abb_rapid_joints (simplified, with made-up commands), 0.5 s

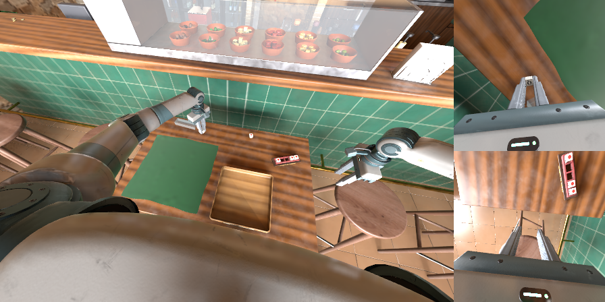R joints 76 69 -99 118 -105 73 -37, 475 -399 932, 0 0 -100, 100 -3 0, 44. L joints 52 31 -62 64 58 -82 88, 693 308 800, 0 0 -100, -88 48 1, 19. Torso joints 832. Base. Camera 124 15 1543, 52 12 -85, 23 -97 0
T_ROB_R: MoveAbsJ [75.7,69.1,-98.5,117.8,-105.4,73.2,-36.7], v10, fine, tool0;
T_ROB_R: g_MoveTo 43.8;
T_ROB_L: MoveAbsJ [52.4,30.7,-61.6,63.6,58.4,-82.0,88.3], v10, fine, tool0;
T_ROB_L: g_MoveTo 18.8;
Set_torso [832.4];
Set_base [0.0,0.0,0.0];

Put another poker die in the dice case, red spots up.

T_ROB_R: MoveAbsJ [75.7,69.1,-98.5,117.7,-105.3,73.2,-36.8], v10, fine, tool0;
T_ROB_L: MoveAbsJ [52.6,30.4,-61.5,78.2,57.6,-90.2,100.9], v200, fine, tool0;
T_ROB_L: g_MoveTo 10.9;
